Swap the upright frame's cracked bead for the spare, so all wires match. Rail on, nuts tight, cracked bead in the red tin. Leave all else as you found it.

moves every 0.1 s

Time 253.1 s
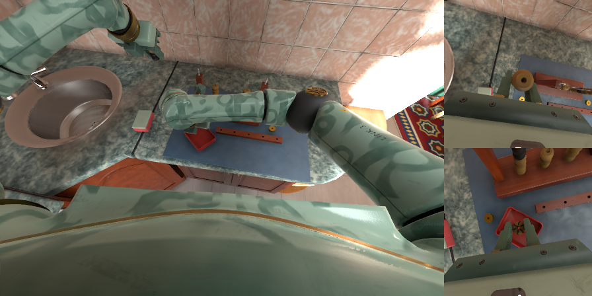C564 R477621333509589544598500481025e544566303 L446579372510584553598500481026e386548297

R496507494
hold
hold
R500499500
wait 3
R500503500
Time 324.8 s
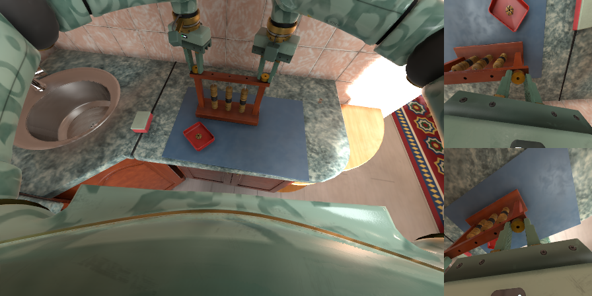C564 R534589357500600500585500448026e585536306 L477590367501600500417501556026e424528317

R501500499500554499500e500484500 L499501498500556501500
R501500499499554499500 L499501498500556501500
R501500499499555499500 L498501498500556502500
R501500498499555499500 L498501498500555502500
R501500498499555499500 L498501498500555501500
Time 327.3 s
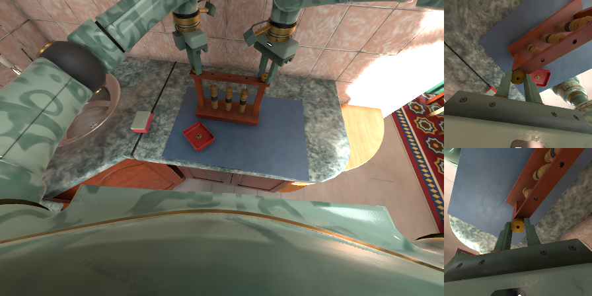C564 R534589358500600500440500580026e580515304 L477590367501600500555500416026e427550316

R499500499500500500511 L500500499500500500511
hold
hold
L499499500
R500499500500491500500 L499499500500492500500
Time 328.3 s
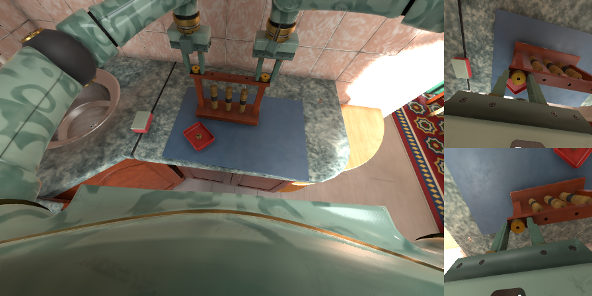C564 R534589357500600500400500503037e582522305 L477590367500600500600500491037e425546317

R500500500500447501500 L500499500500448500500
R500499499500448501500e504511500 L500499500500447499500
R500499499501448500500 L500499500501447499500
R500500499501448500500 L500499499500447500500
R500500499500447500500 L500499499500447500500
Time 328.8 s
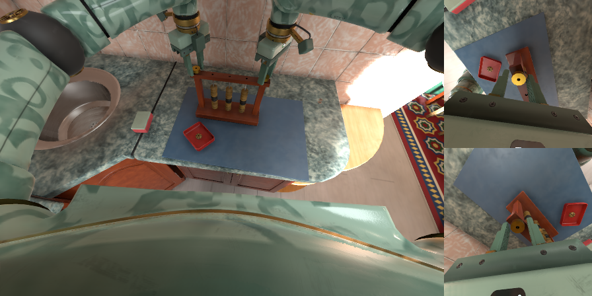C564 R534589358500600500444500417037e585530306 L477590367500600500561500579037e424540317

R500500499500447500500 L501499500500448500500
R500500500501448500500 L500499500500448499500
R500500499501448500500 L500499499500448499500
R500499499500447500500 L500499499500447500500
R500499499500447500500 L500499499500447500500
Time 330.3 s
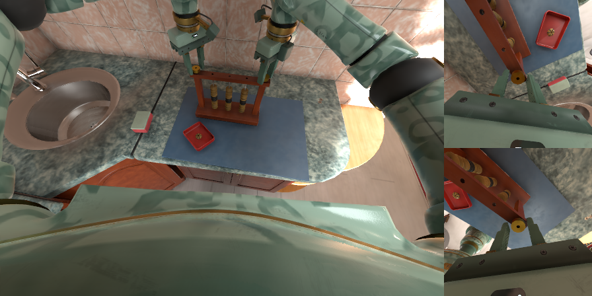C564 R534589357500600500565500576037e582551305 L477590367500600500430500429037e426521316

R500500500501456500500 L500499499500456499500
R500500499500476500500 L499499500500476500500
hold
hold
R500499500500501500463 L500499499500501500463
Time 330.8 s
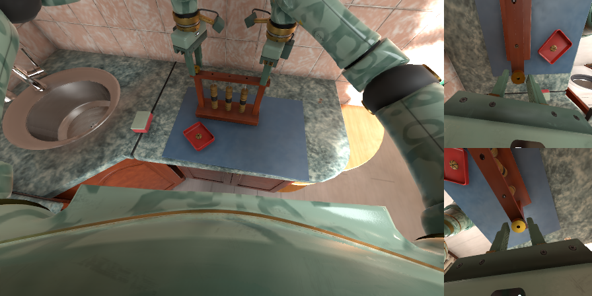C564 R534589357500600500539500592032e581553305 L477590367500600500455500411037e427518316

L500499499
hold
hold
R499499499500509500500 L500499499501509500500
R499499499500530500500 L500499499501530500500
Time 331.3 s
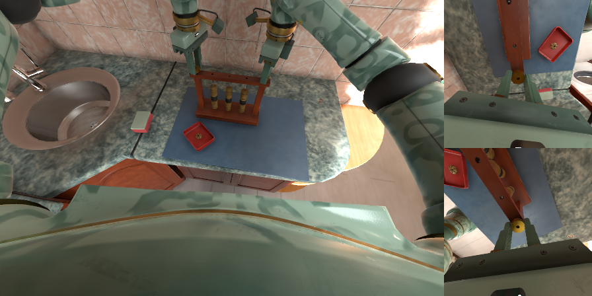C564 R534589357500600500550500587026e581553305 L477590367500600500445500417026e427519316

R500499499500547500500 L500499499500547500500
R500499499500554499500 L500500499500554500500e496511502
R500499499500555499500 L500500499500556500500
R500499499500555500500 L500500499500555501500
R500499500500555499500 L500500499500555501500
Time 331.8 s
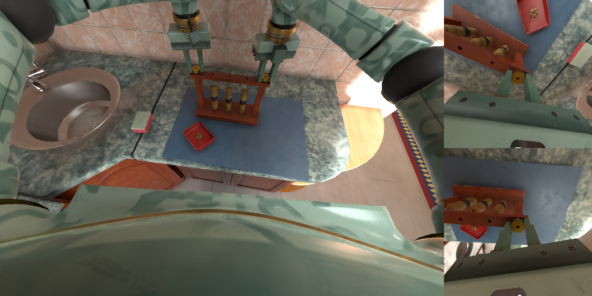C564 R534589357500600500600500503026e584546305 L477590367500600500400500504026e425525317

R500499500499554499500 L500500499500555501500
R500499500499555500500 L499500499500555501500
R501499500500555499500 L499500499500555501500
R501499500500555499500 L499500499500554501500
R501499500499555499500 L499500499500554501500
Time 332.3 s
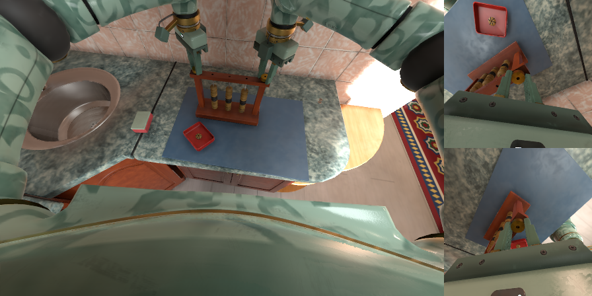C564 R534589357499600500552501415026e585539306 L477590367501600500453501588026e424533317

R501499499499555499500 L499500499500555501500
R501499499499555499500 L499500499501555501500e499508500
R501499499499555499500 L499500499501555501500
R501499499499554499500 L499500499501555501500
R501499499499554499500 L499500499501555501500
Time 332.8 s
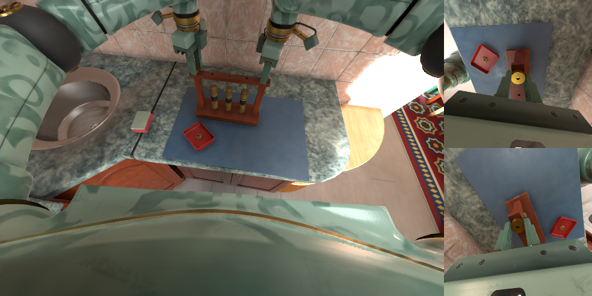C564 R534589358500600501453501412026e585531305 L477590367501600500553500585026e424538317

R501499499499555499500 L499500499501555501500
R501499499499555500500 L499500499501555501500
R501499499499555500500 L499500499500555501500
R501499498499554500500 L499500499500555501500
R501499498499554500500 L499501499500554501500
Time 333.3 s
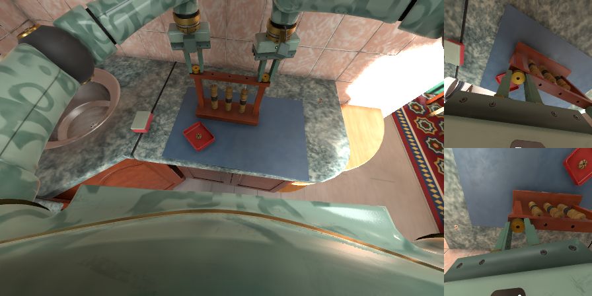C564 R534589358500600501400500497026e584524305 L477590367501600500600499496026e425545317

R501499498499555500500e493483500 L499501499500554501500
R500499499499555500500 L499501499500555501500
R500499499499546500500 L499501499500547501500
R500499499499525500500 L500501499500525501500
hold
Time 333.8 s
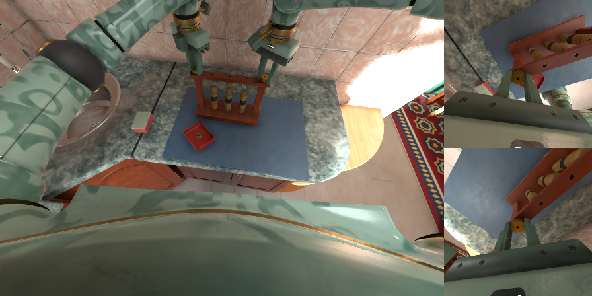C564 R534590358500600500425500566026e581518305 L477590367501600500571499430026e427550316

hold
hold
hold
R500499499500500500511 L500501499500500500511
hold
R500499499 L500500499
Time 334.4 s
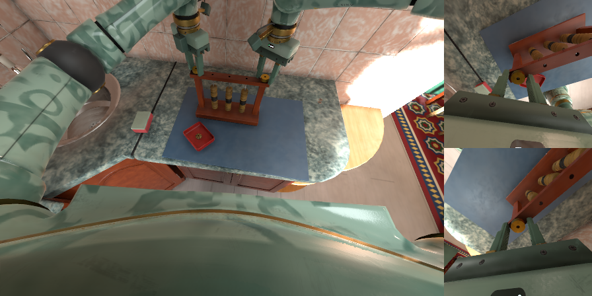C564 R534590358500600500425500566037e581518305 L477590367501600500571499429037e427550316

hold
R500499499500491500500 L500499500501491501500
R500499499500471500500 L500499500501471500500
R500500499500455500500 L500499499500455500500
R500500500500450500500 L500499499500450500500
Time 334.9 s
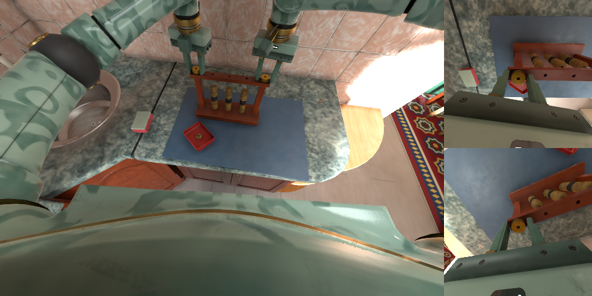C564 R534589358500600500403500522037e582521305 L477590367500600500596500471037e426548317

R500500500500449500500 L500499499500449499500
R500500499501449500500 L500500499500449499500
R500499499501449500500e504510500 L500499500500448500500
R500499499500449500500 L500499500500448500500
R500500499500449500500 L500499499500449499500
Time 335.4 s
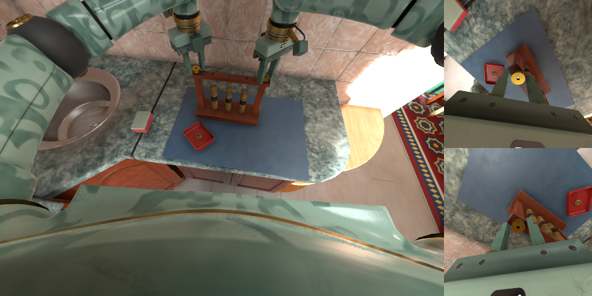C564 R534589358500600500421500439037e584528306 L477590367500600500583500556037e424542317

R500500499500449500500 L500499499500449499500
R500499499500448500500 L500499499500449500500
R500500500500448501500 L500499500500449500500
R500500500500449501500 L500499500500448500500
R500500499501449500500 L500499499500448499500
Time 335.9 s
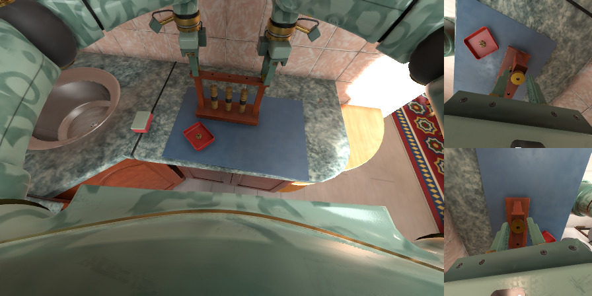C564 R534589358500600500516500401037e585535306 L477590367500600500490500599037e424536317

R500500499501449500500 L500499499500449499500
R500499499500449500500 L500499499500449500500
R500499499500449500500 L500499500500449500500
R500500500501449501500 L500499500500449499500
R499500500501449501500 L501499499500449499500e502484499
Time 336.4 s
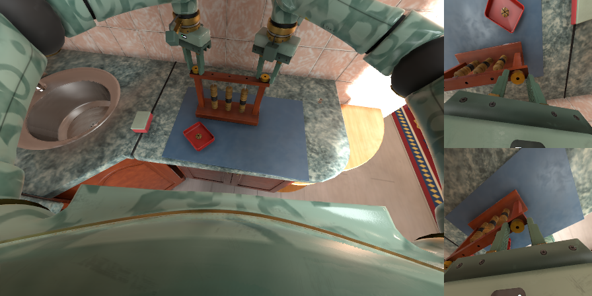C564 R534589358500600500591500458037e584542306 L477590367500600500412500547037e424530317

R499500499500448500500 L500499499500449500500
R500500499500448500500 L500499499500449500500
R500500499501449500500 L500499499500449499500
R500500499501449500500 L500499500500448499500
R500499499500449500500 L500499500500448499500
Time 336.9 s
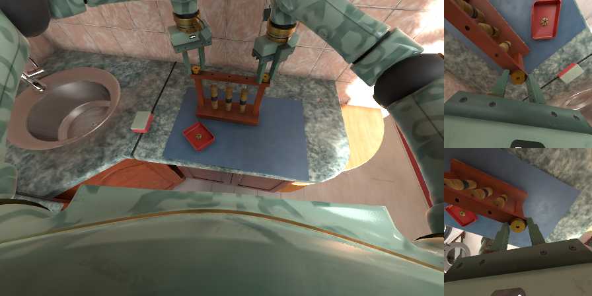C564 R534589357500600500585500553037e583549305 L477590367500600500412500453037e426523316

R500499500500457501500 L500499499500457500500
R500500500500477501500 L500499499500477500500
hold
hold
R499499499500500500463 L500499500500501500463
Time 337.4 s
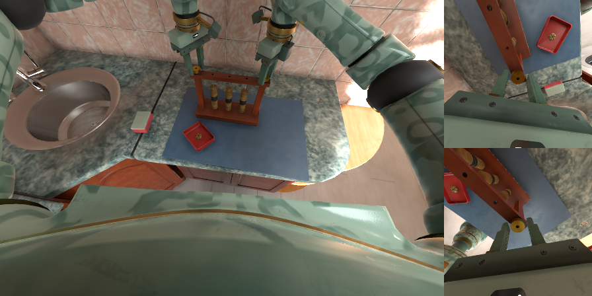C564 R534589358500600500565500576037e582552305 L477590367500600500430500429032e427521316

hold
hold
hold
L500499499
R500500499
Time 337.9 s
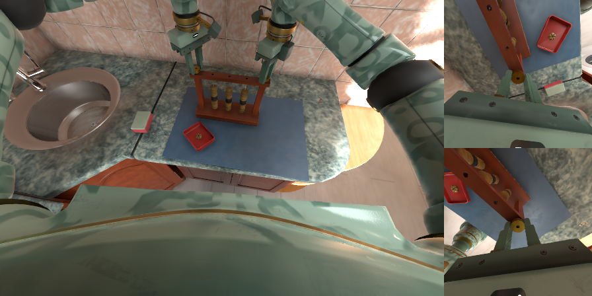C564 R534589357500600500565500576026e581552305 L477590367500600500430500429026e427521316

R500500499500509500500 L500499499500508500500
R500500499500530499500 L500499499500530500500
R500500499500548499500 L500500499500548500500
R500500499500554499500 L500500499500554500500
R501500499500554499500 L500500499500555501500
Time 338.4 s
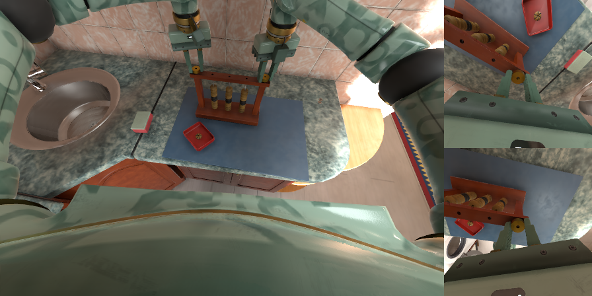C564 R534589357500600500599500514026e583547305 L477590367500600500400500493026e425525317

R501500500499555499500 L500500499500555501500e498508500
R501500500499555499500 L500500499500555501500
R501500500500555499500 L500500499500554501500
R501500500500555499500 L500500499500554501500
R501500500499555499500 L500500499500555501500
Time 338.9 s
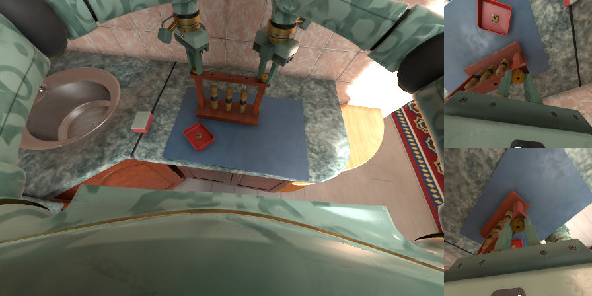C564 R534589358499600500561501421026e585540306 L477590367501600500444500583026e424531317

R501500500499555499500 L499500499500555501500
R501500500499554499500 L499500499500555501500
R501499499499554499500 L499500499500555501500
R502499499499555499500 L499500499501555501500
R502499499499555499500 L499500499501555501500
